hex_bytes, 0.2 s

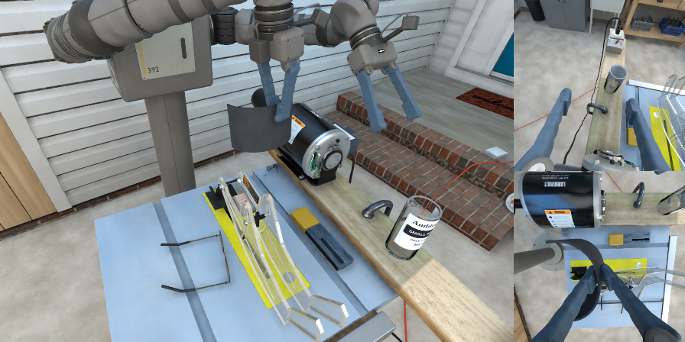R 56 271 522, 14 99 5, 59 -4 -80, 4. L 308 282 540, 37 68 -63, -86 0 -51, 100. Camera 551, 3 63 77, 100 -5 0

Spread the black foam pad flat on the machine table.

55C74577E81F8354DEFFF800800800800800800325
